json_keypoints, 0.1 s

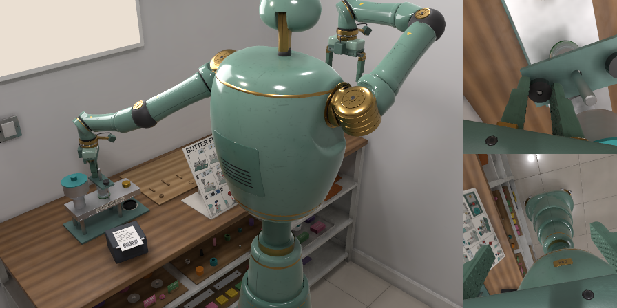R 347 26 582, 0 0 -100, 0 -100 0, 110. L -299 671 196, 0 0 -100, -56 -83 0, 24. Base. Camera -934 -829 1113, 58 65 -48, 73 -68 -3
{"right": {"points": [347.0, 26.3, 701.9, 346.8, 91.3, 581.9, 346.8, -38.7, 581.9]}, "left": {"points": [-299.0, 671.3, 316.2, -311.1, 653.0, 196.2, -286.6, 689.5, 196.2]}, "base": [0.0, 0.0, 0.000]}

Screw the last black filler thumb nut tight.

{"right": {"points": [347.2, 26.0, 701.8, 347.0, 91.0, 581.9, 347.0, -39.0, 581.8]}, "left": {"points": [-298.8, 670.8, 316.1, -314.9, 646.6, 196.1, -282.3, 694.7, 196.1]}}
